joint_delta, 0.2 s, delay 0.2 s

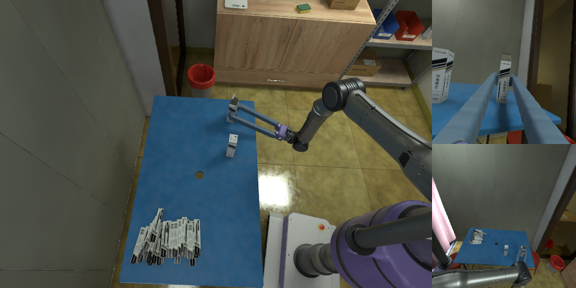R joints -27 102 81 -55 -104 -3, 591 659 90, 14 97 20, 99 -14 0, 42. Torso joints 336. Camera -198 653 1167, 46 5 -88, 21 -98 5

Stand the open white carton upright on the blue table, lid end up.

R500501501502501500499
